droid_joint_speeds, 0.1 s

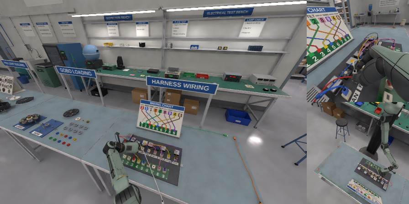R joints -55 31 60 -52 -90 142, 604 398 862, 60 16 -78, 27 -96 1, 3, tips 19 40 149, 22 70 151, 8 54 75, -13 52 67. Torso joints 673. Base. Head 22 32. Camera 113 35 1675, 78 32 -53, 38 -93 0

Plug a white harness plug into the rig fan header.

[0.01, 0.02, -0.10, 0.00, 0.06, 0.06, 1.00, 0.000, 0.000, 0.000, 0.000, 0.000, 0.000, 0.000, 0.000, 0.000, 0.000, 0.000, 0.000, 0.000, 0.000, 0.000, 0.00, 0.00, 0.00]
